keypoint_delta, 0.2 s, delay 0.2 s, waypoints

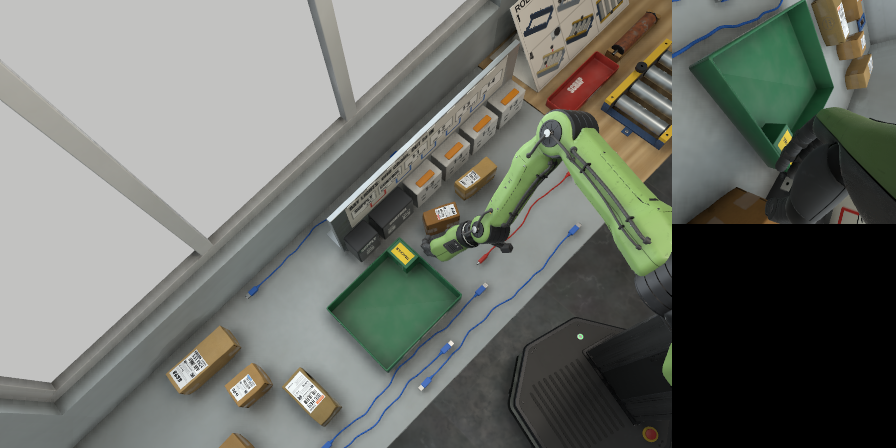R 54 1488 478, -17 79 58, -76 27 -59, 30, tips 15 24 124, 21 69 126, 4 69 125, -12 70 122. Base. Camera 1621, -14 93 33, 99 15 0

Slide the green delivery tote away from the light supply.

R500500500497501497504499502t500500500i500500500r500500500 B493500549
